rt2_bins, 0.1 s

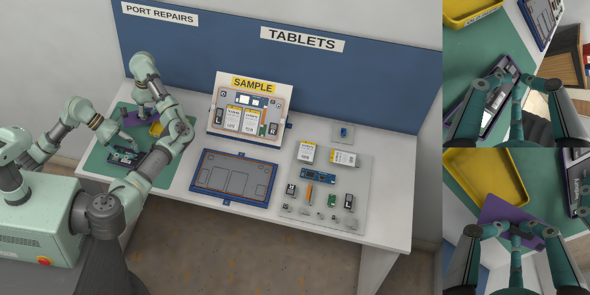R 596 -164 74, -3 4 -100, -43 90 5, 18, tips 0 -21 145, 13 7 145, -13 7 145. L 432 -159 56, -18 -78 -60, -13 -59 80, 17, tips 0 17 147, 14 -8 146, -14 -8 146. Base. Camera -601 -634 1499, 60 10 -79, 16 -99 0

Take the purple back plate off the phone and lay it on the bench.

0 132 140 122 128 128 135 251 128 128 128 128 128 128 128 128 128 128 128 128 128 128 128 238 128 124 126 124 130 125 132 131 125 128 128 128
